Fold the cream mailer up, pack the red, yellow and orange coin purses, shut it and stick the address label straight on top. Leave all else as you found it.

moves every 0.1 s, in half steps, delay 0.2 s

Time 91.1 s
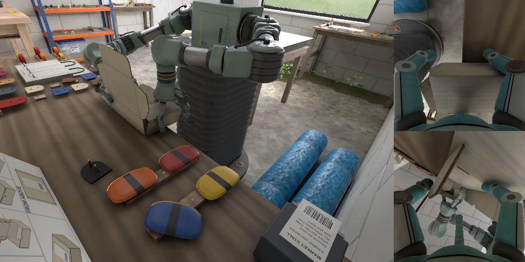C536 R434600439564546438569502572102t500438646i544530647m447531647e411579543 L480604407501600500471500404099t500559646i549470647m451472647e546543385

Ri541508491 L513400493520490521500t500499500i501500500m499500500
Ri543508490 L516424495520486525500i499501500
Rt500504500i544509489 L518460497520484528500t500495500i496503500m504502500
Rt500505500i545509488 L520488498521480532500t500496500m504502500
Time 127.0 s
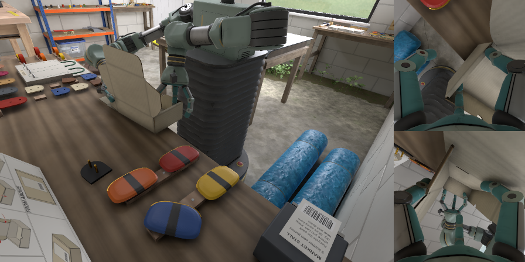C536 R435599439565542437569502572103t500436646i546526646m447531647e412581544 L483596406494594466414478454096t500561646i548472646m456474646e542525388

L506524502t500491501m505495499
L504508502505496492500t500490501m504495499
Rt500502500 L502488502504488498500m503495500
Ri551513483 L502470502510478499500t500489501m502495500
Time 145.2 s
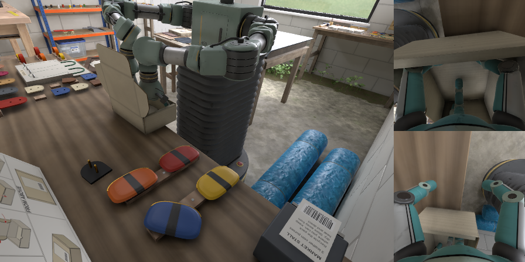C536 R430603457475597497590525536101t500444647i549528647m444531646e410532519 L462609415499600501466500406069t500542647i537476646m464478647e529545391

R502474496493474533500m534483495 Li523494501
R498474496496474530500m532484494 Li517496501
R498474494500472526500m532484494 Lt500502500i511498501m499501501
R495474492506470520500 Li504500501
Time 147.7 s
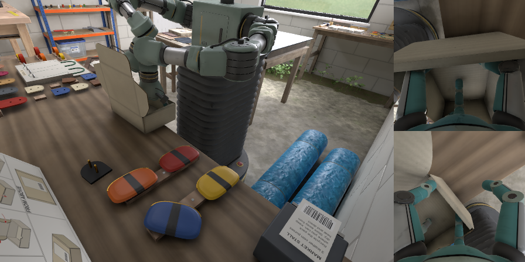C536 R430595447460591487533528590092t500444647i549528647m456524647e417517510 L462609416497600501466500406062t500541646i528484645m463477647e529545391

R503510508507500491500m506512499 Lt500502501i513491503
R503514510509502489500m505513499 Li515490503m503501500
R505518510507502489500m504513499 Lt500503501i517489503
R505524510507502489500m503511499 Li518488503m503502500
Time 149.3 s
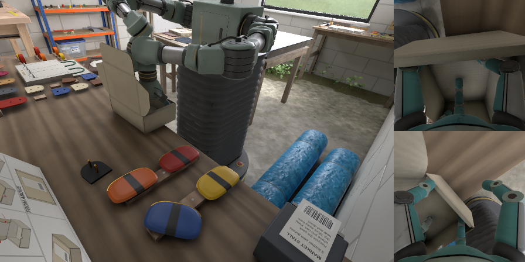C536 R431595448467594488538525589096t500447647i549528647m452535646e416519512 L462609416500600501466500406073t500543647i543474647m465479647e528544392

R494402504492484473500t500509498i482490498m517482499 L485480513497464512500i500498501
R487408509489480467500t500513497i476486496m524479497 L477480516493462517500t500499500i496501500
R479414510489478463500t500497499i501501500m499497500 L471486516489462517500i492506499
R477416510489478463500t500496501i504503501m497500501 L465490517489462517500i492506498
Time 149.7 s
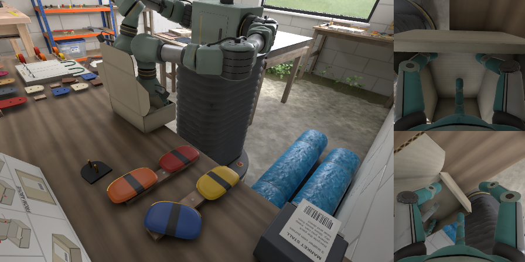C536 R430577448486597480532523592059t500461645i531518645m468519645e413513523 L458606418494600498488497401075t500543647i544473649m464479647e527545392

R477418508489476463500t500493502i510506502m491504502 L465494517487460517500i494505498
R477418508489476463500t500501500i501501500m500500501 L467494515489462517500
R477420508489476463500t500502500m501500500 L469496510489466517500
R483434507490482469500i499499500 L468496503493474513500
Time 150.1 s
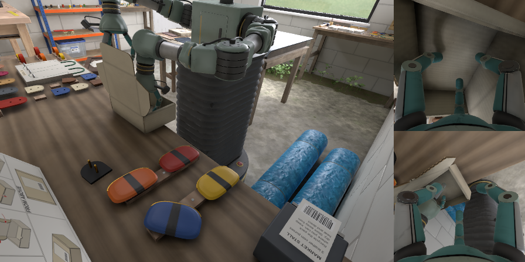C536 R427564449509596474525523594076t500454647i539523647m460523647e409513533 L452605420486598489510490401069t500543647i537478647m464479647e523546395

R492460505 L471498492495484508500
R498486502498496494500 L473496482498492504500
L476496478
R504498500 L482498481
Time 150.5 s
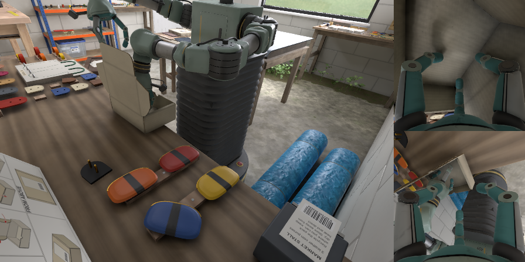C536 R424556450525593471521524595073t500456647i539522646m461523647e409514536 L446605419482597483523488403069t500543647i537478647m464479647e520547397

L491498489
hold
hold
hold
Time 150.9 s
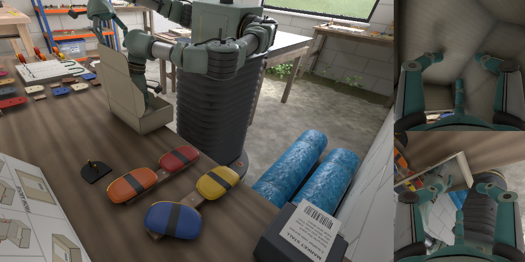C536 R425556450525593472521524595073t500456647i539522647m461523647e409514536 L444605416482597484523488403069t500542647i537478647m464479647e519547397

hold
hold
R504498504 L504496502
hold
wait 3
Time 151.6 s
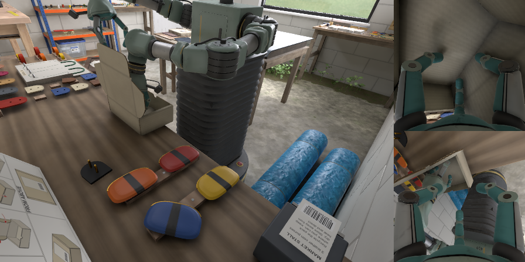C536 R425556450525593472521524595073t500456647i539522647m461523647e409514536 L444605417482597484523488403069t500542647i537478647m464479647e519547397

B501500500
B502500500
L502498500 B504500500
B506500500
B507500500
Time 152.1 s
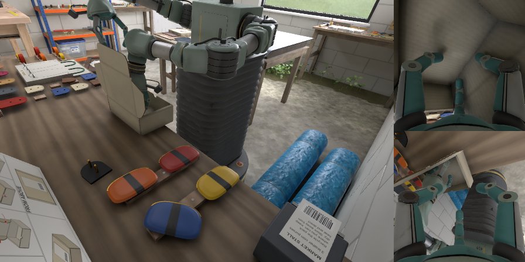C536 R424555450524593472521524595073t500456647i539522647m461523647e408514536 L443605416482597484523488403069t500542647i537478647m464479647e519547397

B508500500
B509500500
B511500500
B511500500
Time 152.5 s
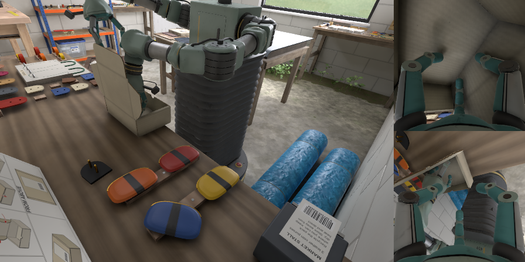C536 R421556447525593472521523595073t500456647i539522647m461523647e406514533 L441605413482597484523488403069t500542647i537478647m464479647e516547394

B511500500
B510500500
B510500500
B509500500
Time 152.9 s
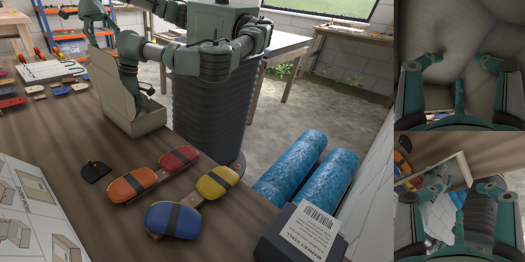C536 R418556444525593472521523595073t500456647i539522647m461523647e402514530 L438605411482597484523488403069t500542647i537478647m464479647e513547391

B509500500
B507500500
B506500500
B504500500
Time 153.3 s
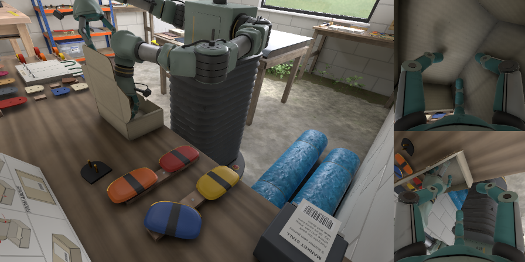C536 R416556442525593472521524595073t500456647i539522647m461523647e400514528 L435605408482597484523488403069t500542647i537478647m464479647e510547389

B503500500
hold
B501500500
B503500500
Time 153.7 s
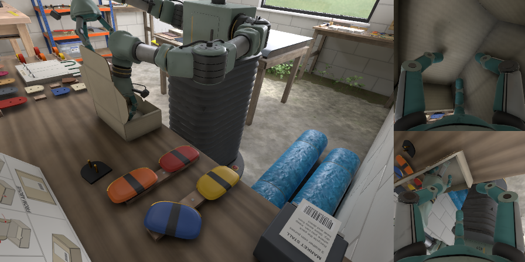C536 R415556441525593472521523595073t500456647i539522647m461523647e399514527 L434605407482597484523488403069t500542647i537478647m464479647e509547388

B505500500
B507500500
B508500500
L502498500 B509500500
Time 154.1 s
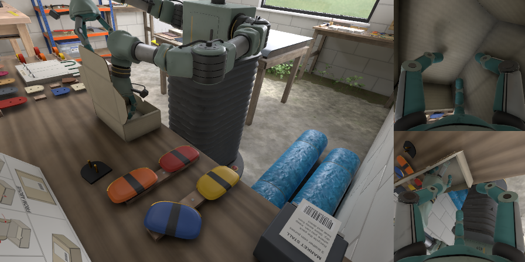C536 R413556439525593472521524595073t500456647i539522647m461523647e398514526 L433605406482597484523488403069t500542647i537478647m464479647e508547387

B510500500
B511500500
B510500500
B510499500
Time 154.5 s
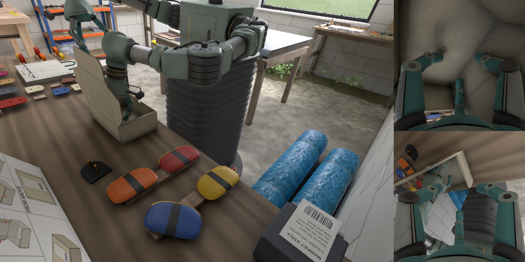C536 R410556437525593472521524595073t500456647i539522647m461523647e395514523 L430605403482597484523488403069t500542647i537478647m464479647e505547384

B509499500
B508500500
B506501500
B504500500
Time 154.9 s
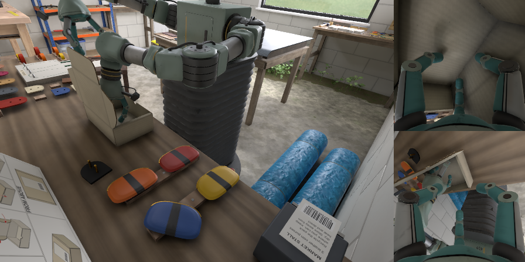C536 R407556434525593472521524595073t500456647i539522647m461523647e392514521 L427605401482597484523488403069t500542647i537478647m464479647e502547381

B503500500
hold
hold
hold
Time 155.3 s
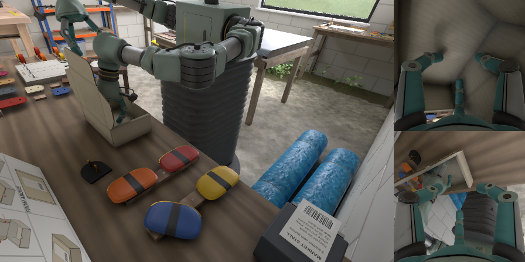C536 R407556433525593472521524595073t500456647i539522647m461523647e391514520 L426605400482597484523488403069t500542647i537478647m464479647e501547380

hold
L504452502
L508410503
L522388496502494500500
L543408489504488498500
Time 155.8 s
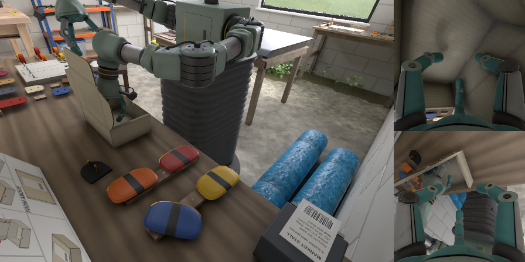C536 R407556433525593472521523595073t500456647i539522647m461523647e391514519 L426598400482597484523488404069t500542647i537478647m464479647e501542380

L574442472508476497500
L599470460510466497500
L616488451512460497500
L620494448514460497500
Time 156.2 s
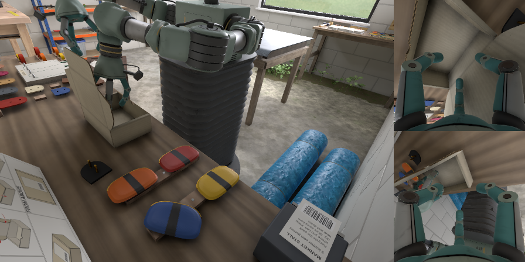C536 R407556434525593472521524595073t500456647i539522647m461523647e391514520 L440586395485598486538492408069t500542647i537478647m464479647e511535375

L618498447514462495500
L614504445512466495500t500504500i503498500m496498500
L608508439511470493500t500512500i510494500m489493500
L601516432511476491500t500520500i517490500m482489500
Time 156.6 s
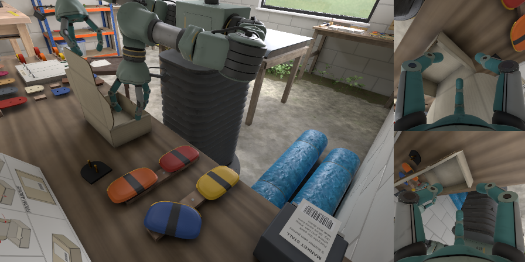C536 R407556433525593472521524595073t500456647i539522647m461523647e391514520 L461586385490599490558498419072t500544647i538478647m462478647e530536368

L597526426511482491500t500520500i517490500m482489500
L592534421509488491500
L590536419509490489500
L584534423507492489500
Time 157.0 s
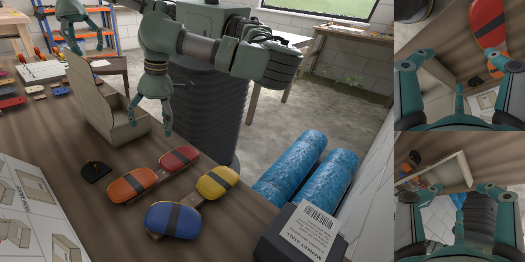C536 R407556433525593472521524595073t500456647i539522647m461523647e391514519 L479591372496600497567500426114t500566647i556468647m443467647e549539366

L558522447506496494500
hold
L506500498
Li501500500
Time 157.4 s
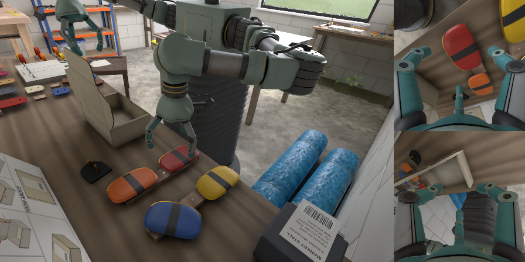C536 R407556433524593472521523595073t500456647i539522647m461523647e391514519 L488595363499600500569501427116t500567647i557467647m442467647e559541366

hold
hold
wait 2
L498496504
hold
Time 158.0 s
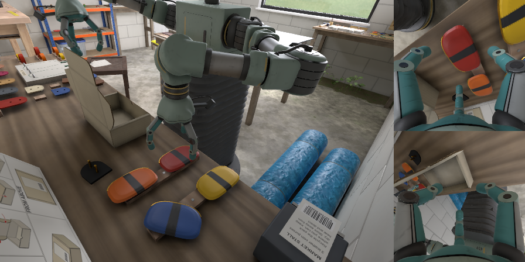C536 R407556433524593472521523595073t500456647i539522647m461523647e391514519 L488595363500600500569500427117t500567647i558467647m442467647e559541366

hold
L500496502
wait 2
L502514504t500495500i496502500m504502500
L502530506500498500500
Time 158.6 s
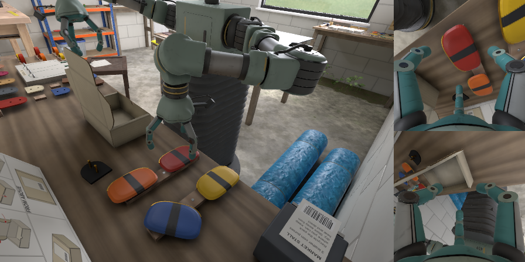C536 R407556433524593472521523595073t500456647i539522647m461523647e391514519 L488595363500600500569500427117t500567647i558467647m442467647e559541366

L504544506m504502500
L502546504i497502500m503502500
L502546502t500499500
L502542502t500498500i498501500
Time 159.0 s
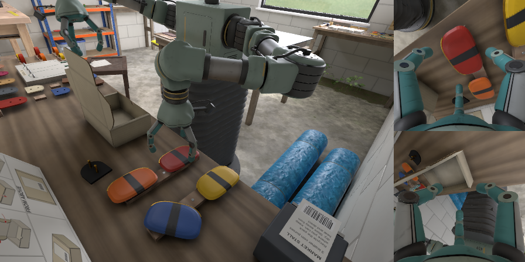C536 R407556433524593472521523595073t500456647i539522647m461523647e391514519 L488601364500600500569500428108t500562647i554469647m446469647e559545366

L502528502t500499500i496502500m504502500
L504512500t500497500i493504500m507504500
L504500500t500495500i494503500
L504496498t500489500i490506500m510506500
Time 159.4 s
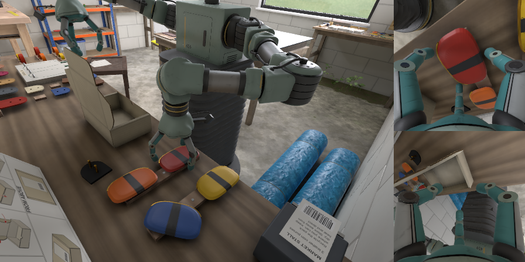C536 R407556433524593472521523595073t500456647i539522647m461523647e391514519 L489608363500600500569500428100t500560647i549472647m450471647e559548366

L504496498i490506500m510506500
L504496498t500492500i490506500m510506500
L506496498t500494500i491505500m509506500
Lt500491500i496502500m504503500
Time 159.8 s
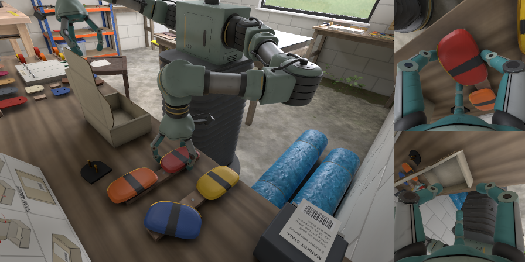C536 R407556433524593472521523595073t500456647i539522647m461523647e391514519 L489608363500600500569500428081t500551647i541476647m459476647e560548366

Lt500489500i495503500m505503500
Lt500498499i496503499m504502499
Lt500495499i490506498m510506498
L500498502t500495499i490506498m510506498
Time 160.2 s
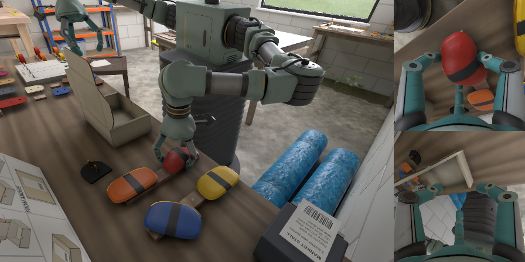C536 R407556433524593472521523595073t500456647i539522647m461523647e391514519 L490608362500600500569500428068t500543647i536479647m464479647e561548366

L500494502t500494499
L500490502t500493499i494504499m505503499
L500482504t500493499i495504499m504503499
L500478504500502500500t500493499i495503499m504502500
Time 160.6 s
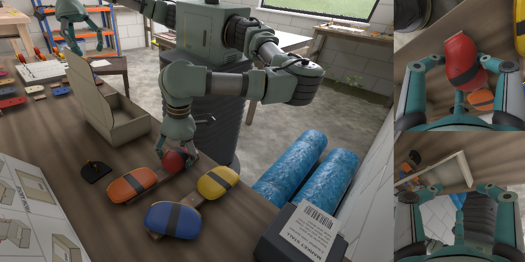C536 R407556433524593472521523595073t500456647i539522647m461523647e391514519 L490608362500600500569500428052t500541646i527484645m474485645e561548366

L500468504500506498500t500494499i495503499m504502500
L500450502500514500500t500495499m504502499
L500432502500522500500t500495499i496503499m504503499
L500418502500530500500
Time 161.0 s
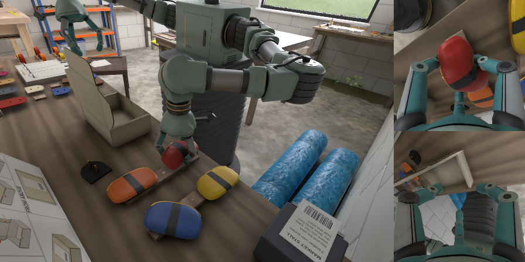C536 R407556433524593472521523595073t500456647i539522647m461523647e391514519 L490603362500600500567500425041t500535646i522487645m478487645e560545366

L500428504500526500500t500496500i497502500m503502500
L500456502500516500500i497502500
Li498501500
L502496502i499500500
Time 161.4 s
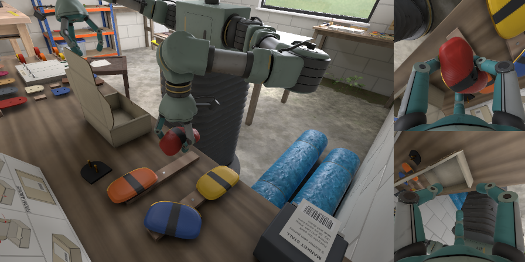C536 R407556433524593472521523595073t500456647i539522647m461523647e391514519 L490591362500600500555500417034t500531645i519489644m481489644e560538366

Li501500501m500500501
Li501499501m499499501
Lt500501501i509495502m491495502
hold
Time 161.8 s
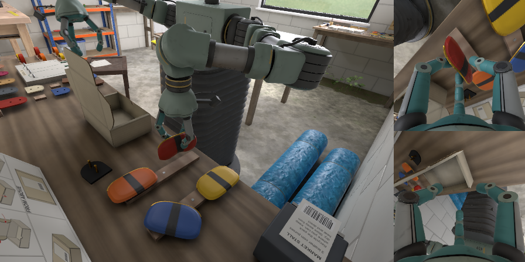C536 R407556433524593472521523595073t500456647i539522647m461523647e391514519 L490591362500600500554500416033t500530645i519489645m481489645e560538366

L500498502
hold
L502500500500502502500t500505500i505497500m495497500
L509508487505514508500t500513500i512493500m488493500
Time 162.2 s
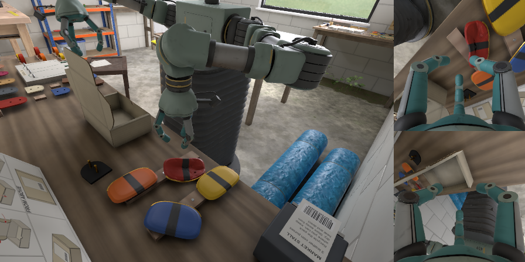C536 R407556433524593472521523595073t500456647i539522647m461523647e391514519 L490591362500600500554500416045t500531646i526485646m473484646e560538366

L516516475509524513500t500521500i518490500m482490500
L521524466511532517500t500523500i520489500m480489500
L523526464511534517500
L523526464512534519500i508495500
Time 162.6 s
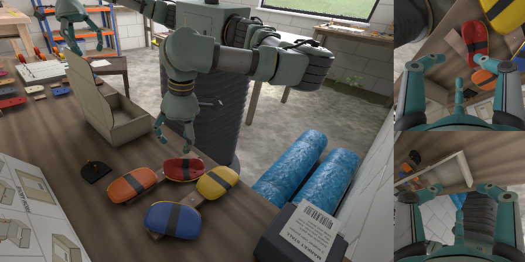C536 R407556433525593472521523595073t500456647i539522647m461523647e391514519 L491593359495600504546506411076t500547647i539477647m460477647e565540367

L519524466511530517500t500502500
L514514479507520511500
L505504492
hold
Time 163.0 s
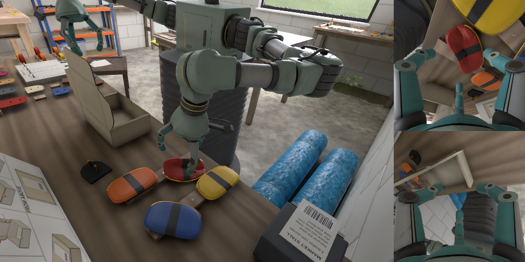C536 R407556433524593472521523595073t500456647i539522647m461523647e391514519 L495598353486598514525517405100t500558647i550471647m450471647e570544368

hold
hold
Lt500497500m501500500
L499496510496500494500t500489500i493504500m508505500
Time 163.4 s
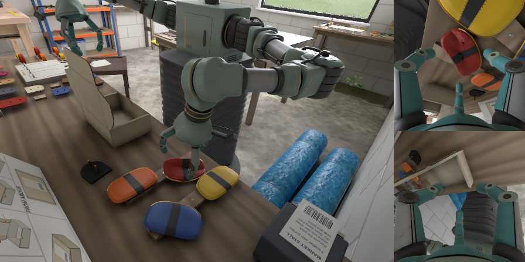C536 R407556433524593472521523595073t500456647i539522647m461523647e391514519 L495598352485598514524517404100t500558647i550471647m450471647e571544368

L495496516491500491500t500487500i490506500m511506500
L494496521487500487500i490506500m511506500
L494496521485500487500t500494500i490506500m511506500
L494496521485500485500t500494500m506503500
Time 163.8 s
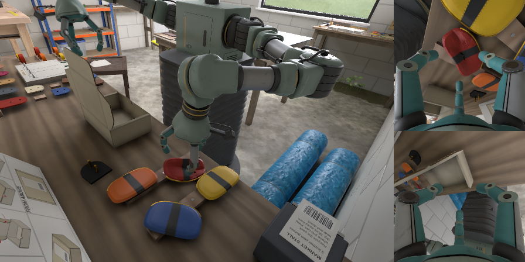C536 R407556433524593472521523595073t500456647i539522647m461523647e391514519 L495598354491599509525511404077t500546647i541476647m460477647e569543368

L496498520487500487500t500496499i495503499m504503499
L495504518489500489500t500498500i497502500m502501500
L497512512491500493500t500499500i498501500
L501522508t500496500i494503499m506503499
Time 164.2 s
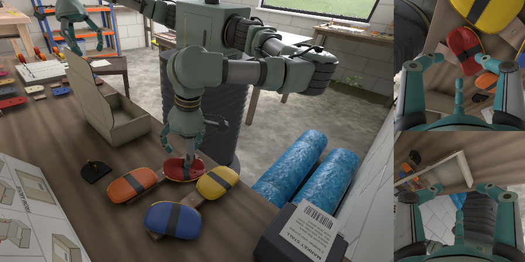C536 R407556433524593472521523595073t500456647i539522647m461523647e391514519 L494599357498600502525502403065t500541646i535480646m465480646e565541367

L502528504t500499500i499501500m501500500
L502530502t500496499i495503499m505503499
L500528502t500498501i500500501m499500501
L500520502t500497500i496502500m503502500
